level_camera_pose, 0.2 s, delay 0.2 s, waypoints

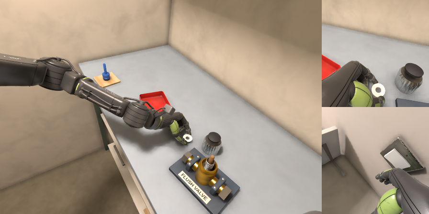R 283 147 104, 61 7 79, 78 -25 -58, 96, tips 15 -12 123, 21 106 124, 4 106 125, -13 107 122, -28 104 102. L 122 524 420, 60 74 -29, -43 0 -90, 17, tips 15 -23 125, 15 -67 125, 6 -45 63, -10 -42 56, -22 -42 51. Camera 1359, 4 67 74, 100 -6 0
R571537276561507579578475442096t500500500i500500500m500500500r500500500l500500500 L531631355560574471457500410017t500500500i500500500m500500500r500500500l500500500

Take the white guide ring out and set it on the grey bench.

L531631355560574471457499410021t500503500i500496500r500501500l501500500
